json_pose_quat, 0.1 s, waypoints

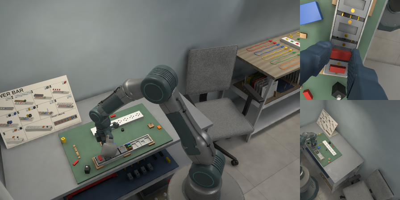R 451 243 879, -11 1 -99, -99 12 11, 30. Base. Camera -285 532 1862, 62 -46 -64, -59 -81 1
{"arm": {"position": [0.451, 0.243, 0.879], "rotation": [0.040, 0.663, -0.747, -0.040], "gripper": 0.030}, "base": [0.000, 0.000, 0.000]}

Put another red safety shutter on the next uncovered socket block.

{"arm": {"position": [0.446, 0.247, 0.867], "rotation": [0.041, 0.670, -0.740, -0.041], "gripper": 0.020}, "base": [0.001, -0.001, 0.000]}
